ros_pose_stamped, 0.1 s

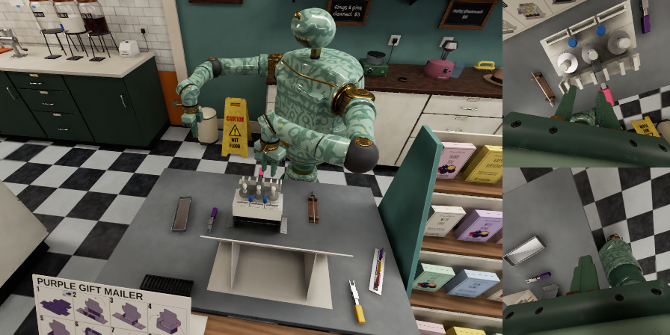R 518 -207 245, 0 1 -100, -71 -71 0, 0. L 368 174 245, -3 -1 -100, 30 -96 0, 33. Base. Camera 783 727 858, -39 -65 -66, -86 51 1
right_pose: {position: {x: 0.5176, y: -0.2069, z: 0.2446}, orientation: {x: -0.924, y: 0.382, z: 0.003, w: 0.003}}
right_gripper: {position: 0.0000}
left_pose: {position: {x: 0.3684, y: 0.1737, z: 0.2454}, orientation: {x: 0.989, y: 0.149, z: -0.016, w: 0.004}}
left_gripper: {position: 0.0330}
base: {forward: 0.0000, left: 0.0000, turn_left: 0.000}

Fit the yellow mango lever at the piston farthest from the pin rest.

right_pose: {position: {x: 0.5175, y: -0.2068, z: 0.2447}, orientation: {x: -0.924, y: 0.382, z: 0.003, w: 0.003}}
left_pose: {position: {x: 0.3570, y: 0.2006, z: 0.2459}, orientation: {x: 0.968, y: 0.252, z: -0.016, w: 0.005}}
base: {forward: 0.0000, left: 0.0002, turn_left: 0.000}
